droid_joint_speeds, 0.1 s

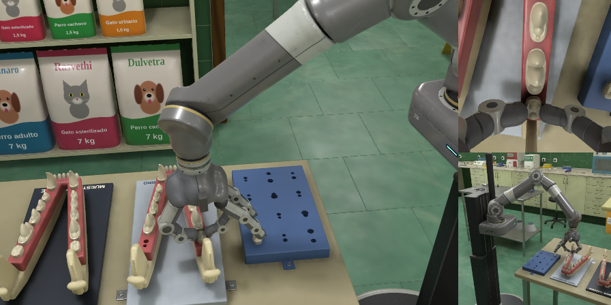R joints -30 51 -37 93 21 59 142, 645 38 1023, -3 0 -100, -100 -1 3, 11, tips 0 -20 158, 30 110 168, 0 15 160, -30 110 168. Torso joints 931. Base. Camera 762 763 1754, -19 -79 -59, -97 25 -2

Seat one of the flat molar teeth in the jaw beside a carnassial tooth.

[-0.02, -0.03, -0.02, 0.00, -0.03, 0.03, 0.00, 0.90, 0.000, -0.015, 0.000, 0.000, 0.000, 0.000, 0.000, 0.016, 0.001, 0.000, 0.000, 0.000, 0.000, 0.000, 0.000, 0.00]
